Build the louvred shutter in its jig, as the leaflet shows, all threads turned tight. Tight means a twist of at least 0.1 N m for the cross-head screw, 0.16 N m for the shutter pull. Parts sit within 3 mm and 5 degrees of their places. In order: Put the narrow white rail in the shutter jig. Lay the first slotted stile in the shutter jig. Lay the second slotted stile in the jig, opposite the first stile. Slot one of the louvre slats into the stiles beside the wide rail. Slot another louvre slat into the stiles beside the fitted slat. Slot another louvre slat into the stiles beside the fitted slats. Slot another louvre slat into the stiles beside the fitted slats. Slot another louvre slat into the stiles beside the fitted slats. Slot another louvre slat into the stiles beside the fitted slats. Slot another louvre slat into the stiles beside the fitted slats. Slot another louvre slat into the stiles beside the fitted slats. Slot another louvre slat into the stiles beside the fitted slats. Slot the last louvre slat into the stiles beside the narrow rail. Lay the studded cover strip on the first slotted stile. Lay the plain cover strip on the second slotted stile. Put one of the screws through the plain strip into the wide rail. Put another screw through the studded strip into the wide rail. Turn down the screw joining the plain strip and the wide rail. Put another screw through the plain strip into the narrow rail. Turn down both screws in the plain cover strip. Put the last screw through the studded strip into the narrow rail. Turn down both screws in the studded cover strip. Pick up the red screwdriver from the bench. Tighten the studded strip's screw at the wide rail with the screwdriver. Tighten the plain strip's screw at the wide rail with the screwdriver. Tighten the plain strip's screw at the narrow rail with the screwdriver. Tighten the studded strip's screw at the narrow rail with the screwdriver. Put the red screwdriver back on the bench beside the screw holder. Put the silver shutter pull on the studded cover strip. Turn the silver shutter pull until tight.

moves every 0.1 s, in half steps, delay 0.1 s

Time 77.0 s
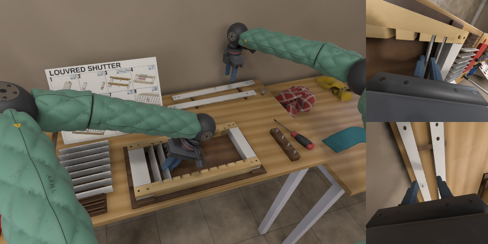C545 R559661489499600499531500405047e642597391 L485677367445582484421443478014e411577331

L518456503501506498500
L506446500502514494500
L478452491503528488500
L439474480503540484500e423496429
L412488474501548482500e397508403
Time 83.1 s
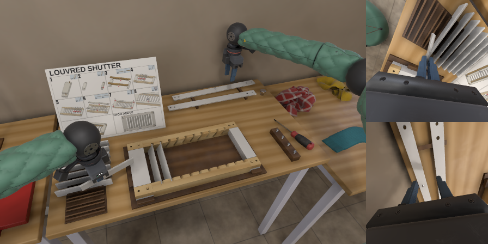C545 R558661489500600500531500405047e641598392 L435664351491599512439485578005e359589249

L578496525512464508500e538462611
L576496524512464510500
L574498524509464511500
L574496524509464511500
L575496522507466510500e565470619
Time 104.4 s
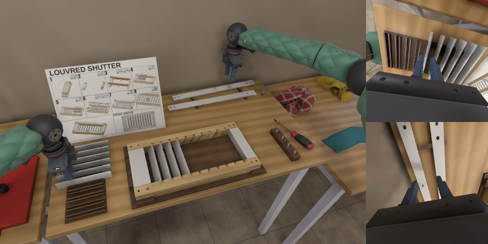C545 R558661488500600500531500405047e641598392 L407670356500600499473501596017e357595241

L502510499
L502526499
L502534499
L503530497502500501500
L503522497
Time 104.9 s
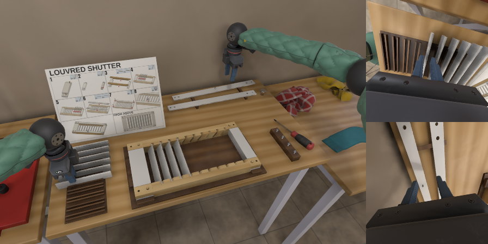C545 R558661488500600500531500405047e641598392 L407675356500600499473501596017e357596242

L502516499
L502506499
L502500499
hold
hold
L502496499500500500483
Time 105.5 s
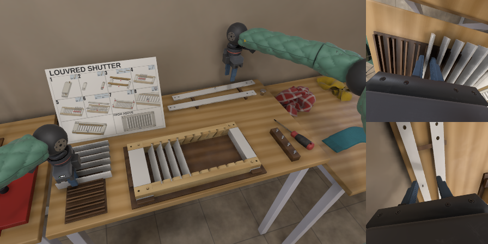C545 R558661488500600500531500405047e641598392 L407680356500600500473500596017e357598242

hold
hold
hold
hold
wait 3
L502484499
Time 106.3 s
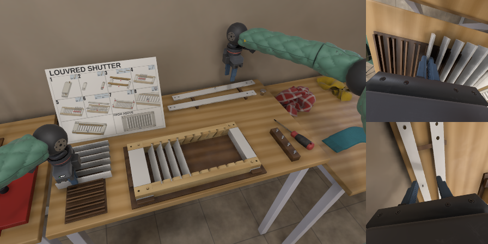C545 R558661488500600500531500405047e641598392 L407680356500600500473500596005e357598242

L502462499e503482511
L511438499502498501500
L524422503504492501500
L548432508506482502500
L575460516510472503500
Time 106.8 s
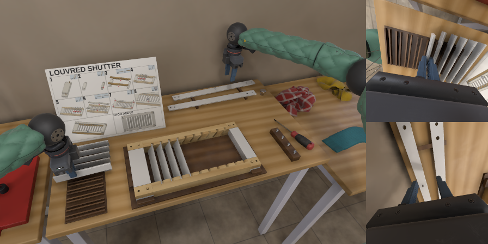C545 R558661488500600500531500405047e642598391 L410667357500600502469498595005e357594241

L592486521511466505500e512474566
L596496522513464506500e517466576
L596496520513464506500e520468581
L593496517513466506500e525474586
L595496517512464508500e530470596
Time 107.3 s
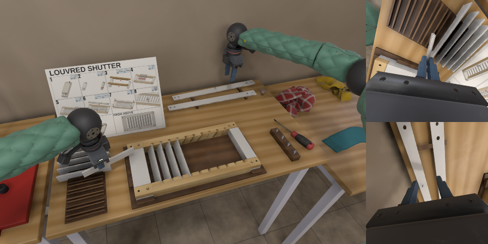C545 R558661489500600499531500405047e641598392 L434664362492599512441486580005e361587255

L593496517512464508500e539468603
L593496517512464510500e548468612
L593496517510464509500e559468619
L593496517509464511500e565468621
L592498514509464511500e573474621
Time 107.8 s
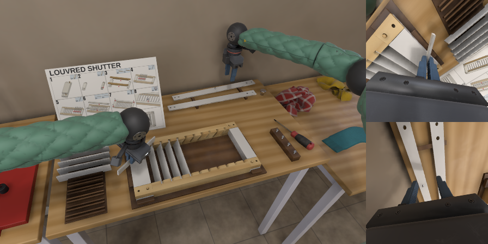C545 R558661489500600500531500405047e641598392 L458664367479596517421473554005e372577281

L592498514509464511500e580476619
L592496514507464510500e590478618
L590494514507464512500e596482614
L588496511505464512500e601488609
L588496511504466514500e604490601
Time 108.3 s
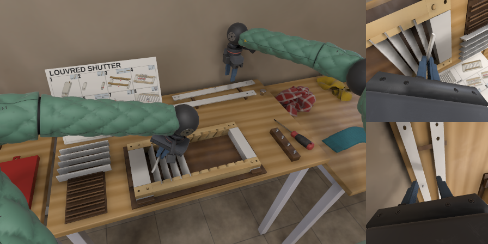C545 R559661489499600499531500405047e642597391 L482664372462592514411460524005e394569311

L590496512504464514500e613496598
L590496512502464513500e613502590
L588496511502464513500e613506583
L583496510502466513500e608512573
L575496507501470511500e597512560
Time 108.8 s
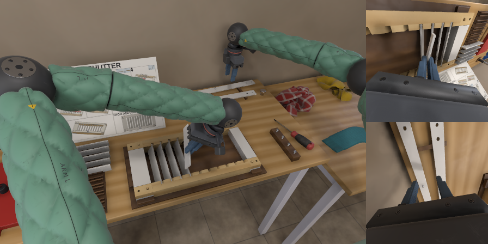C545 R559661489499600499531500405047e642597391 L506663376448585501415448493005e423566335

L560504503500474508500
L535514500500480506500
L514522496499488504500
L493520494499496502500
L489514495
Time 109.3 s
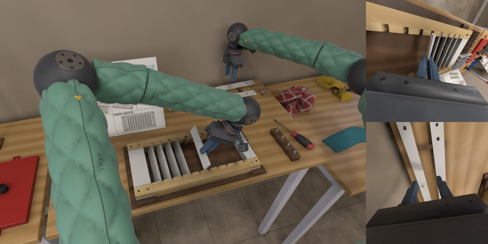C545 R559661489499600499531500405047e641597391 L517667377443582491421442478005e440568345

hold
hold
hold
L499498498
hold
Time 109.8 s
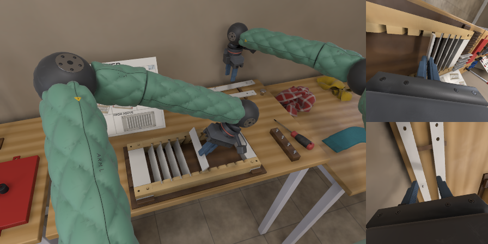C545 R559661489499600500531500405047e642597391 L517668376443582491421442478005e439569345

hold
hold
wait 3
L497498497
hold
hold
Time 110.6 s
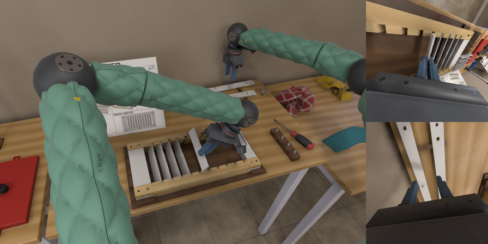C545 R559661489499600499531500405047e642597391 L516668376443582491421442478005e439569345

L499496496
hold
L497498497
L492504498
L488510497
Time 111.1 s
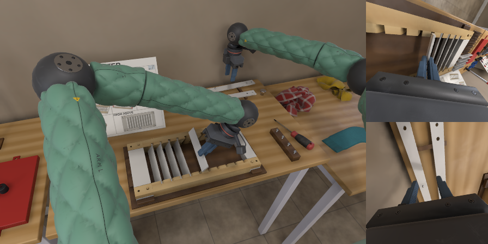C545 R559661489499600499531500405047e642597391 L516669376443582491421442478005e438570345

L491510495
L493506494
L496504493500498500500
L496504493
L493504494498498499500
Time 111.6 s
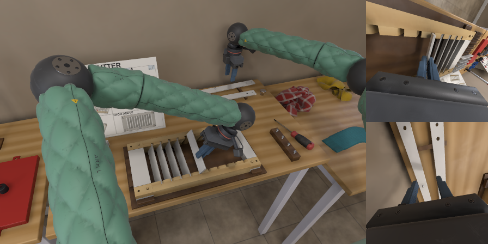C545 R559661489499600499531500405047e642597391 L514671375443582491421442478005e437571345

L493506496496498499500
L489510495494496498500
L487514494496496499500
L485516495496496499500
L485518495496498499500
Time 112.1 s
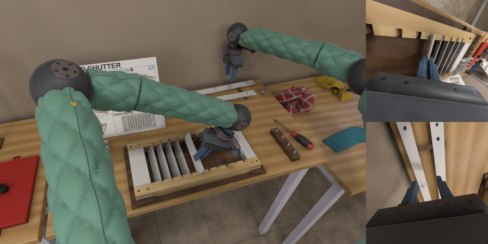C545 R559661489499600499531500405047e642597391 L512674375444582486421442478005e435574345

L487516496
L489512495e501514504
hold
hold
hold
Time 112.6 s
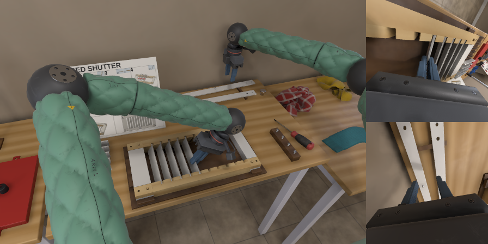C545 R559661489499600499531500405047e642597391 L509678374445582484421442478005e434576344

hold
L499498498500500500510
L499498498500500500509
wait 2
L504488499
L516472503
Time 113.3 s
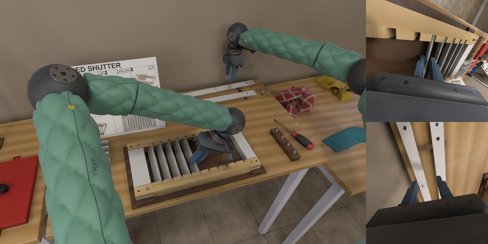C545 R559661489499600499531500405047e642597391 L509678374444582484421442478014e434576345

L517454505501504498500
L507444506502510494500
L474454503502520492500
L433472495501532488500e424486453
L405490491503538484500e396498436
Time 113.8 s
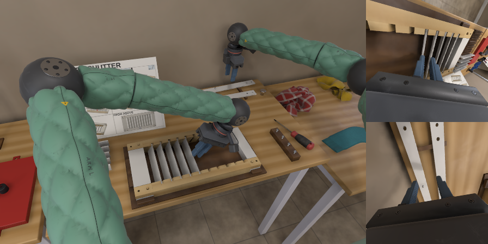C545 R559661489499600499531500405047e642597391 L510668376446583489418445484014e431570341

L395494490501540484500e383508424
L396496490499542483500e386518419
L399496489498542485500e387522410
L399494489498542485500e389524401
L398494487496540484500e395530394
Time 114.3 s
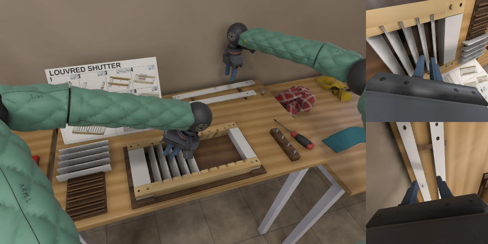C545 R559661489499600500531500405047e642597391 L484667374459591507411458516014e401570319

L398494487496540486500e403532390
L400494487494540486500e413538391
L400494485492542485500e424538390
L400494485491542487500e433538393
L400494485491540489500e444538400
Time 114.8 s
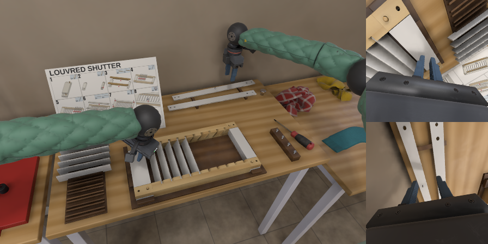C545 R558661489499600500531500405047e642597391 L457666371476596515419472551014e375577287

L400494485489540488500e454538407
L400492485488542490500e462538416
L401492483488542490500e471534427
L404492485488540492500e478526439
L409494484488538492500e486522454
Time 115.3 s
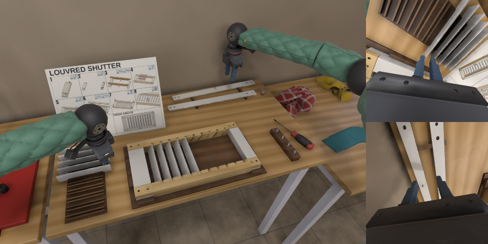C545 R558661488500600500531500405047e642597391 L429665367492599511442487580014e362587259

L417494486489534495500e491518468
L429494487490530497500
L443502489490524497500
L459516492492518500500
L474522495496512501503
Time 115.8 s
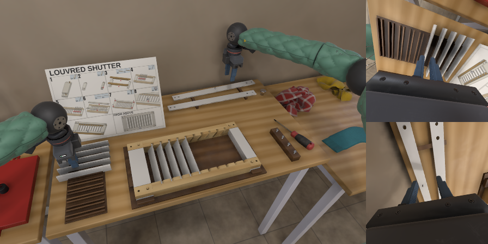C545 R558661488500600500531500405047e641597392 L408665364500600502468498595014e358592247

L490522497
L499516498
L503506497
hold
hold
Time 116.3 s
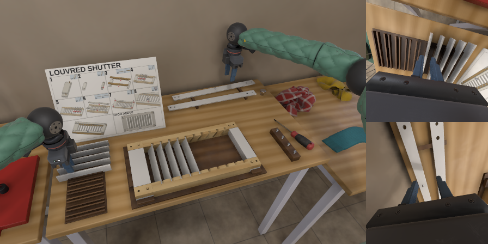C545 R558661489500600500531500405047e641597392 L404670363500600500473500596017e358594246

hold
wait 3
L504496499
hold
L504496499
hold
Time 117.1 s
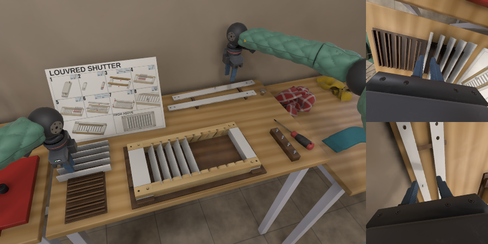C545 R558661488500600500531500405047e641597392 L405670363500600500473500596017e358594247

hold
L502510499
L502526499e503504524
L502534499e503502524
L502530499
L502524499
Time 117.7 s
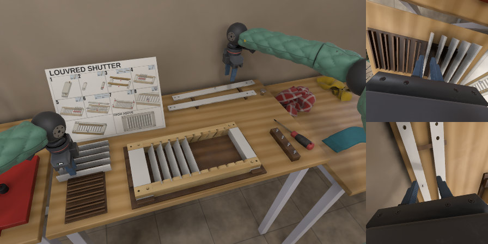C545 R558661488500600500531500405047e641598392 L405675364500600500473500596017e358595248

L502516499
L502506499
hold
hold
L501496498500500500483
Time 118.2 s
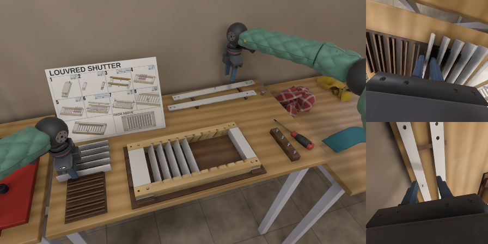C545 R558661488500600500531500405047e642597392 L405679364500600500473500596017e358596248

hold
hold
L502498499
L502494499
L502474499
L504450499
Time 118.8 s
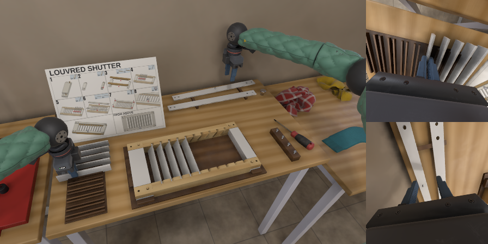C545 R558661488500600500531500405047e641598392 L405679363500600500473500596005e358596248

L518428501502494501500e505476512
L539422503504488501500e508468521
L568444510508478502500
L592476514512468503500
L602496515513466504500e518478568
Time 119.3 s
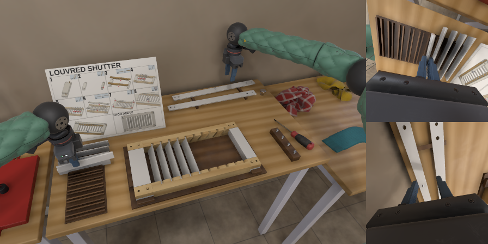C545 R558661488500600500531500405047e642598391 L412664365499600503464496593005e359590249

L606498516515464506500e521476577
L604496514513464506500e527472585
L602496513513464506500e535472594
L602496513512464508500e541470602
L602496513512464510500e548468608
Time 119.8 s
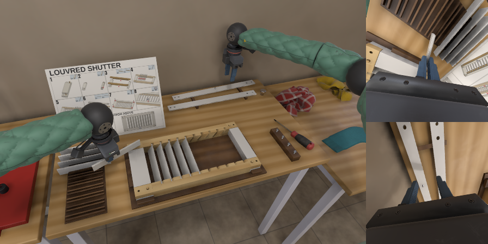C545 R558661489500600499531500405047e641597392 L439664369490599514436483575005e365583267

L602496513510464509500e558470615
L600496513510464509500e568472618
L603496511509464511500e577472623
L599496510509464511500e585478621
L599496510507464510500e591478616
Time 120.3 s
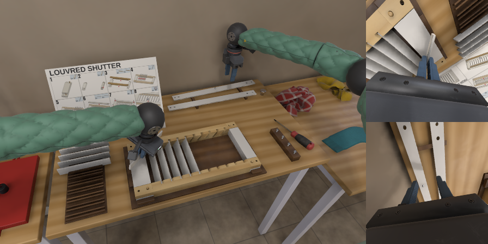C545 R558661489500600499531500405047e641597391 L466664373475595517418470548005e380574295

L601496511507464512500e603480618
L597496510507464512500e608484609
L598496508504464514500
L598496508504464514500
L598496508502464513500
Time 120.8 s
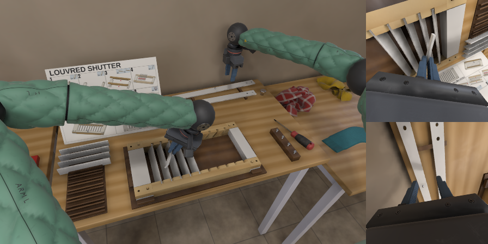C545 R559661489499600499531500405047e642597391 L493664376459590512411458517005e407567323

L596496507502464513500e620504581
L594496507502464513500e621502571
L586496504501468511500
L574498503501472511500
L548506500500480508500
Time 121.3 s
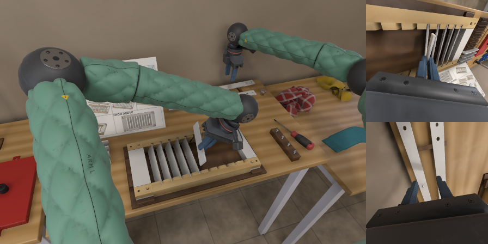C545 R559661489499600499531500405047e642597391 L518663379446584498416447488005e438565343

L526518495500486506500
L504522495499492502500
L492520493500496500500
L489510495
hold
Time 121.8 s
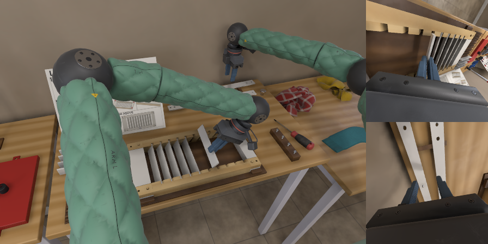C545 R559661489499600499531500405047e641597391 L525668379443582491421443478005e447569348

hold
hold
hold
hold
hold
hold
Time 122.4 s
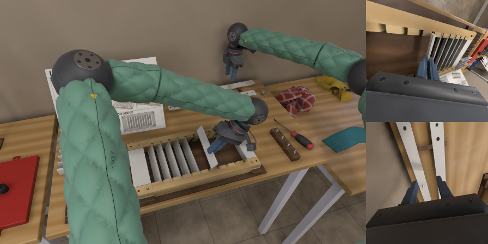C545 R559661489499600499531500405047e642597391 L524668379443582491421443478005e447569348

L497498497
L495498494
hold
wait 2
L494504498
L489510495
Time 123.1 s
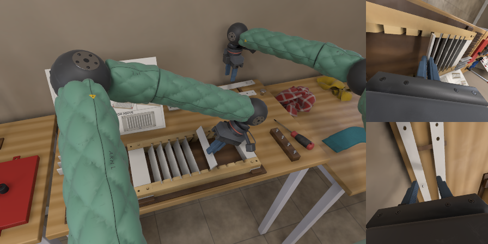C545 R559661489499600499531500405047e642597391 L524668378443582491421443478005e446569348

L490510493
L493506494
L496504493
L496504491
L494504492498498499500
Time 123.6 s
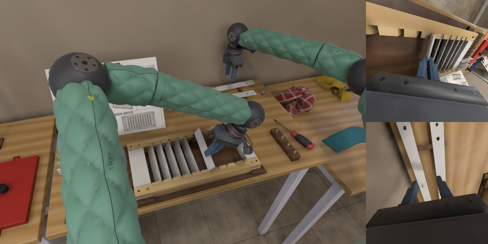C545 R559661489499600499531500405047e642597391 L522671378443582491421443478005e445571348

L492506493496496499500
L489512495494496498500
L487514494494496498500
L485516494e496520505
L483518495496498499500
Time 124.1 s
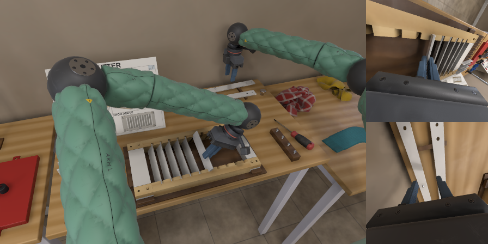C545 R559661489499600499531500405047e642597391 L520674377444582486421443478005e443574348

L485516496
L487512494
hold
hold
hold
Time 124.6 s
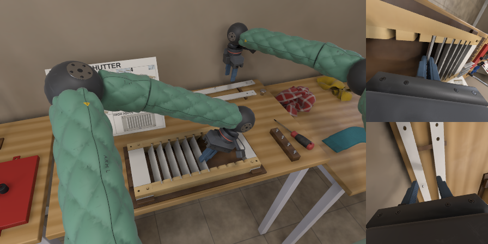C545 R559661489499600499531500405047e642597391 L517678376445582484421443478005e441576348

L499498498500500500510
L499498498500500500509
hold
L499496498
L506486500
L518468503
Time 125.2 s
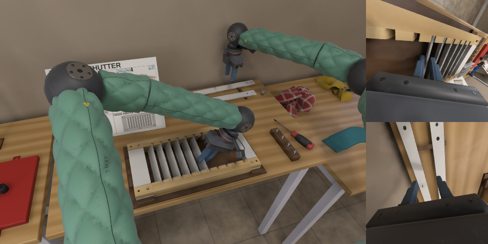C545 R559661489499600499531500405047e642597391 L517678376445582484421443478014e441576348

L515454506501504498500
L498446508501512496500
L462454503502524492500e456478472
L421474498501534488500e415486454
L395490494503538484500e386500440
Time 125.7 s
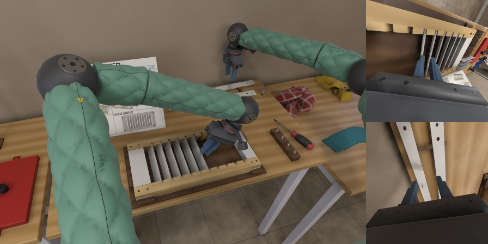C545 R559661489499600499531500405047e641597391 L517668378446584490418445485014e438570344

L391494495501538484500e380510431
L391496495498540485500e381514423
L395496494498540485500e385520416
L395494494498540485500e386524406
L390494493496540484500e387526396
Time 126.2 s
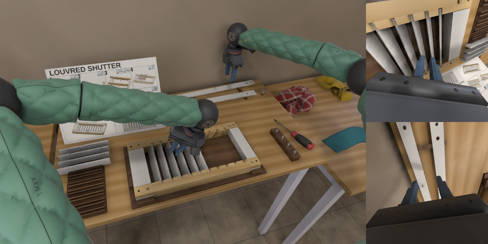C545 R559661489499600500531500405047e642597391 L489667378459591507411458517014e406569323

L390494491496540486500
L392494491494540486500
L394496492493540488500
L390494491491540487500e427534393
L391494489491540487500
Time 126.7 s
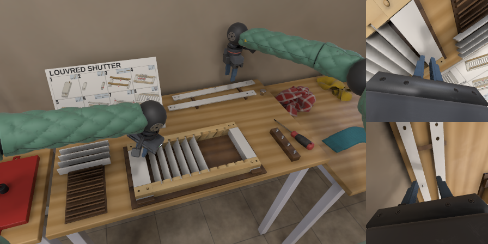C545 R559661488499600500531500405047e642597391 L460666376476596515419472550014e378577293

L395494490491540489500
L397494489488540490500
L393492489488540492500e470526431
L393494487488540492500e476522439
L397492489488540492500e482524453
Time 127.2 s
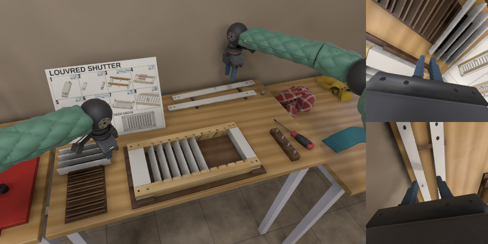C545 R558661488500600500531500405047e642597391 L431665373492599511440486579014e364585265

L407492489487536494500e488522469
L415492490488532497500e493516481
L432500490490526497500e496512493
L450514494494520498500e499510504
L468524495496512501503
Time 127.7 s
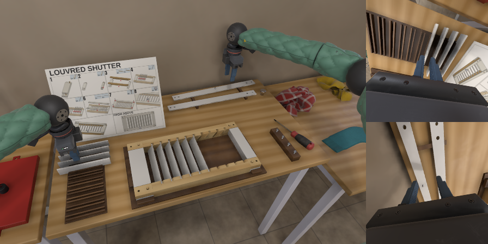C545 R558661488500600500531500405047e642598392 L407664371500600502467498594014e360590253

L487524496498506501500
L499516498
L502508499
hold
L502496499
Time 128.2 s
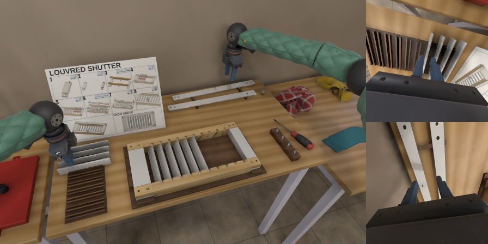C545 R558661489500600500531500405047e642598391 L402670370500600500473500596017e359592252

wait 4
L504496499
L506496500
hold
hold
hold
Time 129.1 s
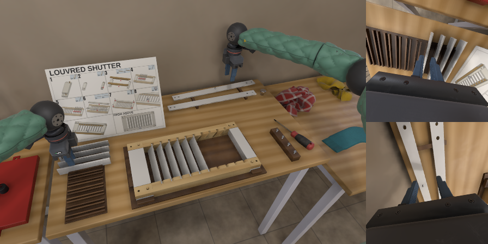C545 R558661488500600500531500405047e642598391 L403670371500600500473500596017e359592253

L502510499
L502524499
L502532499
L502532499
L502526499
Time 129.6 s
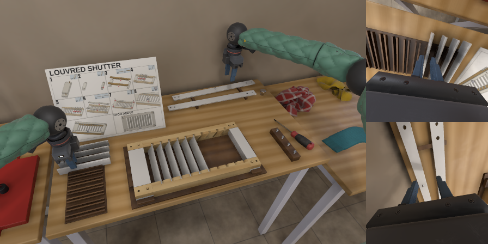C545 R558661489500600500531500405047e642598392 L403676371500600500473500596017e359594254

L502516499
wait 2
L502496499
hold
L502498499500500500483
hold
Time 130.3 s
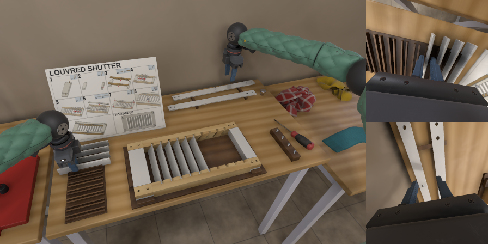C545 R558661488500600500531500405047e642598391 L403679371500600500473500596017e359595254

hold
hold
L502492499
L502472499e504488514
L504448499e505480512
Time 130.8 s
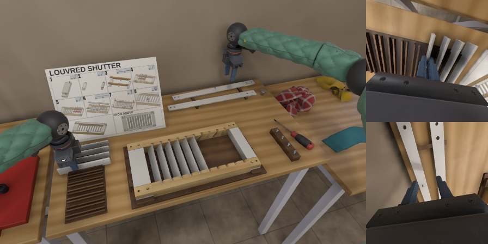C545 R558661488500600500531500405047e642598391 L403679371500600500473500596005e359595254

L518426501502494501500e506478514
L539422501504488501500e508474517
L571446506510478503500e511476532
L599476510513468504500e516480553
L613494512513464506500e520482568
